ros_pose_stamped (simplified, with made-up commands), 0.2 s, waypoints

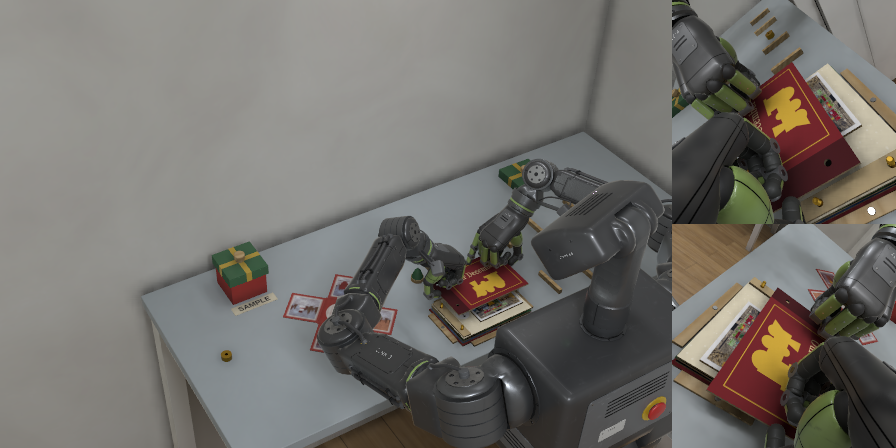R 503 -225 838, -7 1 -100, -2 100 1, 3, tips 17 19 108, 19 31 83, 6 43 75, -10 40 66, -28 98 106. L 503 -87 838, -5 -3 -100, -1 100 -3, 0, tips 17 -22 108, 19 -31 83, 6 -43 74, -10 -40 66, -22 -40 59. Base. Camera -649 836 2250, 66 -38 -64, -50 -87 0
right_pose: {position: {x: 0.5026, y: -0.2246, z: 0.8385}, orientation: {x: 0.008, y: -0.999, z: -0.003, w: 0.035}}
right_gripper: {position: 0.0029}
right_thumb: {thumb_x: 0.0173, thumb_y: 0.0194, thumb_z: 0.1082}
right_index: {index_x: 0.0191, index_y: 0.0311, index_z: 0.0827}
right_middle: {middle_x: 0.0062, middle_y: 0.0434, middle_z: 0.0748}
right_ring: {ring_x: -0.0098, ring_y: 0.0399, ring_z: 0.0658}
right_little: {little_x: -0.0277, little_y: 0.0983, little_z: 0.1055}
left_pose: {position: {x: 0.5028, y: -0.0874, z: 0.8381}, orientation: {x: 0.006, y: -1.000, z: 0.014, w: 0.026}}
left_gripper: {position: 0.0004}
left_thumb: {thumb_x: 0.0174, thumb_y: -0.0221, thumb_z: 0.1082}
left_index: {index_x: 0.0192, index_y: -0.0314, index_z: 0.0831}
left_middle: {middle_x: 0.0062, middle_y: -0.0435, middle_z: 0.0743}
left_ring: {ring_x: -0.0098, ring_y: -0.0402, ring_z: 0.0658}
left_little: {little_x: -0.0216, little_y: -0.0395, little_z: 0.0594}
base: {forward: 0.0000, left: 0.0000, turn_left: 0.000}

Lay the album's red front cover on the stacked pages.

right_pose: {position: {x: 0.4780, y: -0.2118, z: 0.8383}, orientation: {x: 0.009, y: -0.999, z: -0.005, w: 0.037}}
right_gripper: {position: 0.0004}
right_thumb: {thumb_x: 0.0166, thumb_y: 0.0224, thumb_z: 0.1064}
right_index: {index_x: 0.0189, index_y: 0.0317, index_z: 0.0832}
right_middle: {middle_x: 0.0062, middle_y: 0.0437, middle_z: 0.0742}
right_ring: {ring_x: -0.0100, ring_y: 0.0402, ring_z: 0.0662}
right_little: {little_x: -0.0281, little_y: 0.0985, little_z: 0.1052}
left_pose: {position: {x: 0.4777, y: -0.0808, z: 0.8380}, orientation: {x: 0.004, y: -0.999, z: 0.017, w: 0.029}}
left_gripper: {position: 0.0002}
left_thumb: {thumb_x: 0.0171, thumb_y: -0.0246, thumb_z: 0.1067}
left_index: {index_x: 0.0190, index_y: -0.0316, index_z: 0.0832}
left_middle: {middle_x: 0.0063, middle_y: -0.0434, middle_z: 0.0737}
left_little: {little_x: -0.0214, little_y: -0.0395, little_z: 0.0588}
base: {forward: 0.0002, left: 0.0000, turn_left: 0.000}
